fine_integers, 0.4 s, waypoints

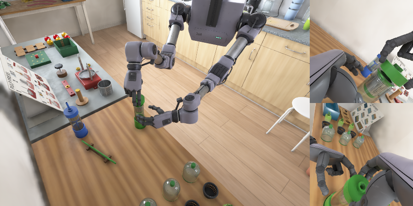R 678 -180 200, 0 -1 -100, 91 41 0, 54, tips 15 12 124, 24 82 126, 5 80 126, -12 43 56, -28 40 51. L 685 -142 128, -19 -97 -17, -98 19 0, 74, tips 15 -3 124, 25 -92 125, 5 -91 125, -11 -40 66, -27 -38 60. Base. Camera 1183 151 762, -64 -31 -70, -43 90 0
67784,-17988,20046,17104,26307,-103,5403,1528,1192,12444,2363,8155,12556,500,8036,12563,-1177,4287,5586,-2778,4034,5099,68505,-14159,12771,11790,-14338,9961,7362,1522,-311,12402,2466,-9237,12530,500,-9108,12528,-1131,-4019,6604,-2707,-3777,5988,0,0,0

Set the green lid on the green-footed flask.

67896,-18084,18950,17011,26419,184,3873,1566,2556,12298,2314,7623,12507,500,7406,12421,-1169,4019,6260,-2713,3820,5647,67802,-18053,12103,11799,-14344,9957,6178,1524,-1181,12402,2445,-8611,12568,500,-8629,12529,-1125,-4017,6534,-2707,-3777,5838,10,9,0
